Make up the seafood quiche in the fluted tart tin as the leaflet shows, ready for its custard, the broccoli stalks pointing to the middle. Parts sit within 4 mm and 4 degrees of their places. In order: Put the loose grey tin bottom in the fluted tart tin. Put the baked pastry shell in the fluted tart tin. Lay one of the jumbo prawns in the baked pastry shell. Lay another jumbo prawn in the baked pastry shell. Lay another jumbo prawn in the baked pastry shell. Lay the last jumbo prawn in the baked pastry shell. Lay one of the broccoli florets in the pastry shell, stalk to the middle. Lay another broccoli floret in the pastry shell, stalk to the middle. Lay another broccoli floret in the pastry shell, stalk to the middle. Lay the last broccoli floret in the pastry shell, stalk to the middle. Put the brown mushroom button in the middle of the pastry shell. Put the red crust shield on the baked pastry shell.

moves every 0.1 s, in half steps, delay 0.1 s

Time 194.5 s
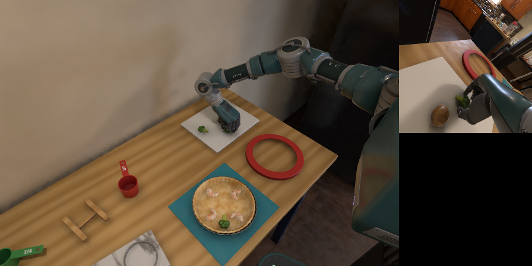C545 R533687442500600500588500453017t515524624i515569626m506544574r490540566l478539560e579603434

Rt500499500i500498500
Rt500505499i501494498m500500499r500500499l500500499
Rt501510498i502489497m500500497r500500497l501500497
Rt501514497i502488497
R501492498t501511498i501491498m500500497r500500497l501501497
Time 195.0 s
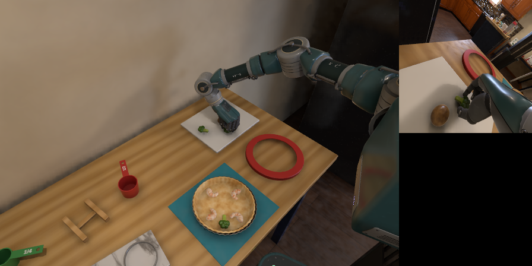C545 R533687442500600500588500453015t515525624i515565625m507544573r490540564l479539558e579602434

R501480498t501507499i501494499m500500497r500500497l501501497
R501462489500496500500t500505499i500495499m500500497
R504444478500488500500m500500497r500500497l500500498
R503444463500478500500m500500497r500501498l500501498
R505464448500468500500t501506499m500500497
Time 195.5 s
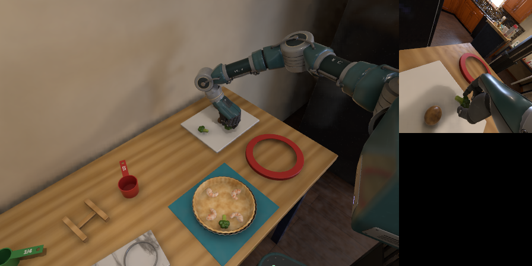C545 R534679440500600500591500458015t515525624i515566626m507544568r490540560l479540554e581599435

R505486440499462498500l500501499
R504496438499460498500r500501499e484486495
R504498438500460500500t500507498i501493498e484488495
R504498438500462500500t500509498i501492498m500501499r500501499l500500499
R506498438500462500500t501510498i502490498m500501498r499501498
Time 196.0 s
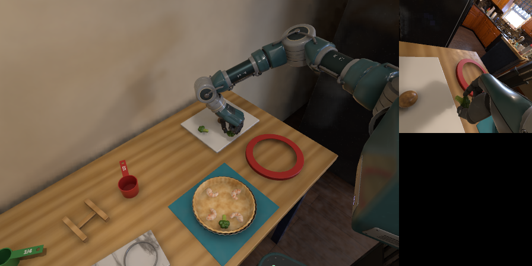C545 R534676425500600500600500490015t515525624i515566625m507544566r490542558l479541553e581594436

R504500438499460498500t501511497i502489497l500501499
R504500438499460498500t501509498i502490498m500500498l500501499
R504500438500460500500t501511498i501489497r500501499
R504498438498462501500t500507499i500493498
R504498438498462501500t500505499i500495498m500500501
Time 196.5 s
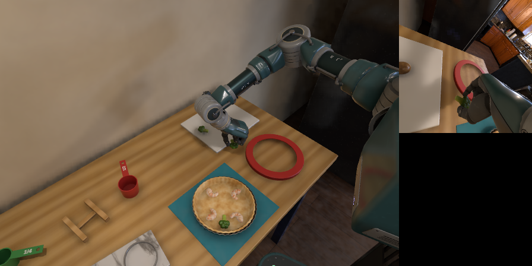C545 R535676410500600500597500525015t515526624i515566626m507545563r490543557l478542551e576593433

R504498438500460500500t501506499i501494499r500499501l501499501
R504500438500460500500i501495499m500500502
R504500438500460500500r500499502
R504500438500462500500m500500502l500500501
R504500438500460500500
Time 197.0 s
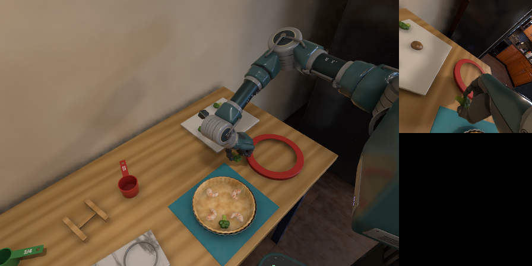C545 R536676395500600500583500556015t516525624i515566626m507545565r490542558l479541552e569593429

R504500438500460500500t500505499
R504500438500460500500e462496470
R504498438500462500500
R504498438500462500500
R505500440499462498500
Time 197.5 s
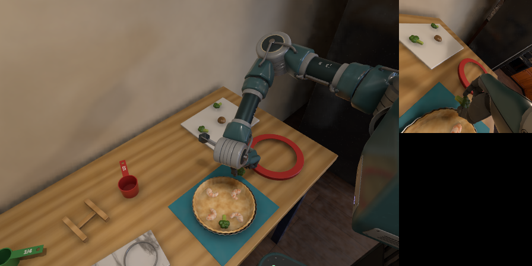C545 R537676380500600500559500581015t515525624i515566626m507545566r490542559l478541553e559593421

R505500440500460500500
R505500440500460500500e459494454
R504500438500460500500e458490450
R502500439500460500500e459490448
R503502443500464500500
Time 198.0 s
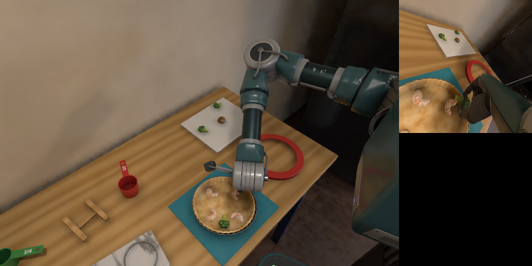C545 R538677365500600500527500596015t515525624i515566626m507545566r490542559l478541553e549593410

R504504451500470500500
R503508463500476500500
R503512474500484500500
R501512483500490500500
R501510491
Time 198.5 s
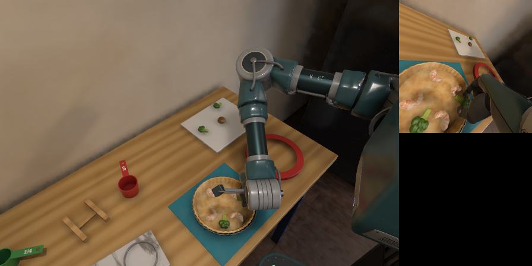C545 R538679355500600500505500600015t515525624i515566626m507545566r490542559l478541553e542594401

hold
hold
hold
R497512497500498500500
R496524495
R496534495500498500500
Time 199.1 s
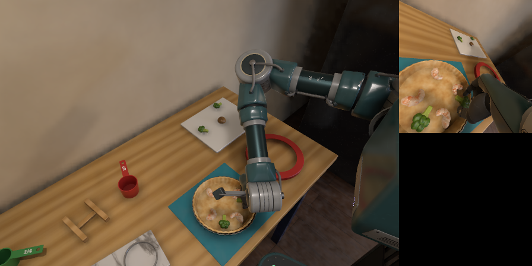C545 R538680355500600500504500600015t515525624i515566626m507545566r490542559l478541553e542595399

R499532496
R499524496
R501514496t500504499i500496499
Rt500501500i500498500
Rt500499500i500501500
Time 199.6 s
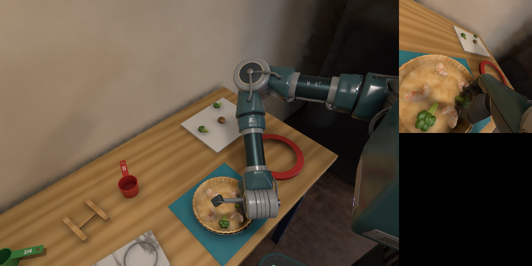C545 R537687354500600500503500600015t515525624i515566626m507545566r490542559l478541553e541599398

Rt500499500i500501500
Rt500498500i500502500
Rt500498500i500503500
Rt500495500i500507500m500500501r500500501l500500501
Ri500507500m500498504r500498503
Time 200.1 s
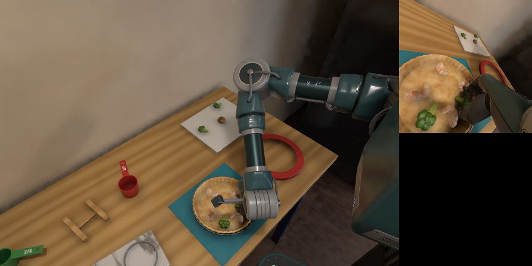C545 R537687354500600500503500600020t515522624i515569625m507545566r490542559l478541553e541599398

Rt500496500i500506500m500499505r500498504l500500502
Rt500497500i500504500m499500506l501498503
Rr500500502l501498503
Rt500501500i500501500m500500503r500500504l501499504
Rt500506500i500495500r500500503
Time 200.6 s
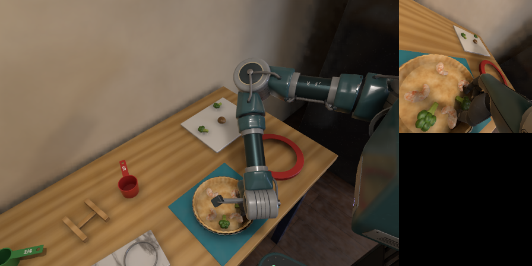C545 R537687354500600500503500600026t515518624i515575625m506544573r490540563l479539557e541599398

Rt501511499i501490499m500500498r500501499l500501500
Rt501514498i501487498m500500497r500500497l500500497
Rt501510498m500500497r500500497
Rt499493501i499506501m500500502r500500502l500500502
R501496498t499492501i499507501m500500502r500500502l500500502
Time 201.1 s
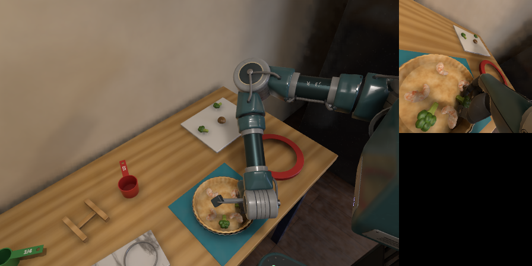C545 R537687354500600500503500600013t516527624i516568625m506544571r490540563l479539556e541599398

R501480498t499491501i499507501m500500502r500500502
R501462502t500496500m500500502r500500501l500500501
R499452523500496500500t500496500i500504500r500500501
R497456551500490500500
R492470584500484500500
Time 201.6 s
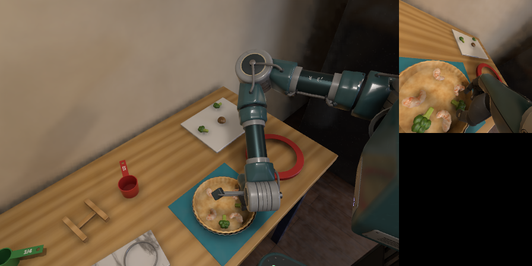C545 R537680357500600500501500600027t515518625i515576626m506543574r490540566l478539559e542595400

R490484605500482500500
R489492616500482500500
R489496616500480500500
R489498614500480500500e598480587
R489500614500480500500e617512590
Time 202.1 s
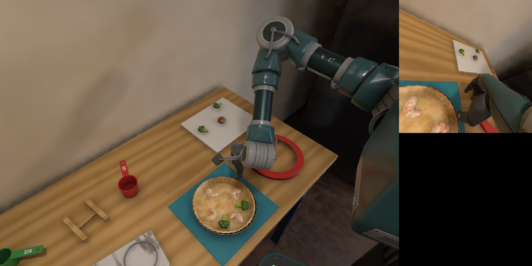C545 R534677388500600500483500599029t515516625i515578626m506543575r490540566l478540559e562581424

R489500616500480500500e633532585
R490500618501480502500e634530570
R487498617501480502500e625520552
R487498615501480502500e614514538
R485498615501480502500e600508526
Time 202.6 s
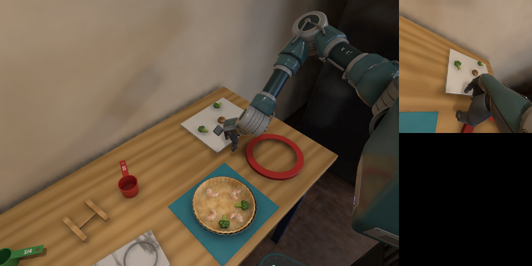C545 R531677415501600500468501595029t515516625i515578626m506543575r490540566l478540559e588586439

R487498617501480502500e589506519
R487500617501480502500e579508513
R488498619501480502500
R487498617501480502500
R487498617501480502500
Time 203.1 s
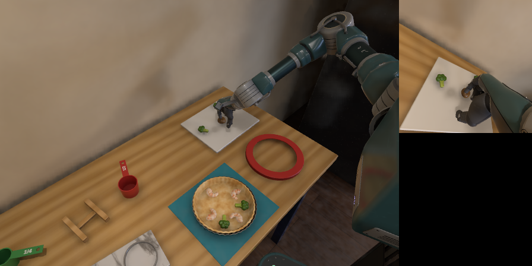C545 R528677445501600500451501587029t515516625i515578626m506543575r490540566l478540559e609587443

R486498617501480502500
R487498615501480502500
R487498602501482502500
R491502586501486502500
R491508561501490502500
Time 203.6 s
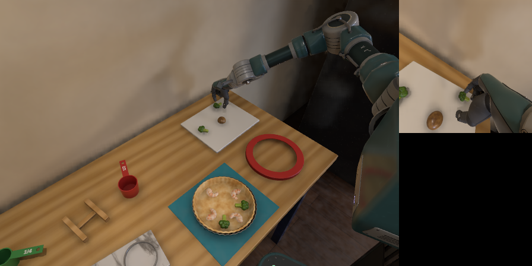C545 R525677474501600499437501578029t515516625i515578626m506543575r490540566l478540559e613587443

R495510537502494501500e489516497
R498508515502496501500
R501506504
hold
R501500496500500500500
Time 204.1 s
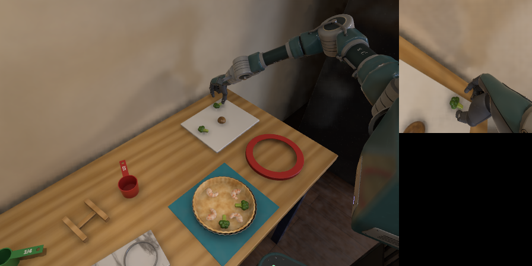C545 R524679481500600500434500575029t515516625i515578626m506543575r490540566l478540559e611589443

hold
hold
R498512494500502500500
R498526492t500505500i500496500
R498536492500502500500t500507500i500494500
R499534496i500494500
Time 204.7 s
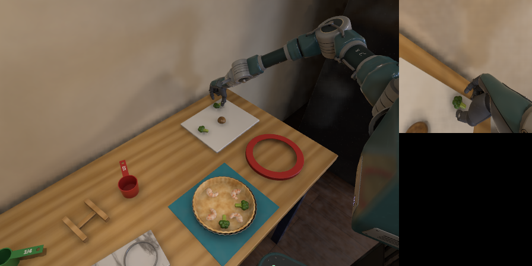C545 R523683481500600500435500576026t515519625i515576626m506543575r490540566l478540559e609591443

R501524496t500505500i500494500
R501512498t500505500i500494500
R501502498t500505500i500494500
Rt500500499
Rt501505498i501493498m500500499
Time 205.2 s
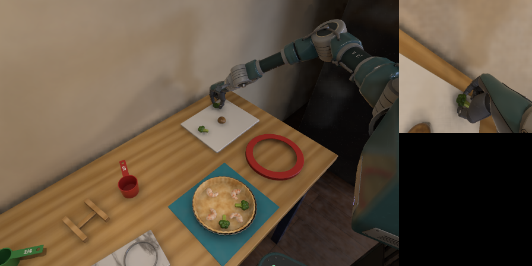C545 R523687481500600500435500576016t515525625i515569626m506543575r490540566l478540559e607593443

Rt501510498i501489497m500500497r500500498l501500498
Rt501514497i502487496r500500497
Rt501514497m500500497l501501497
Ri502487497m500500497r500500497
R501494496m500500497r500500497l500500498
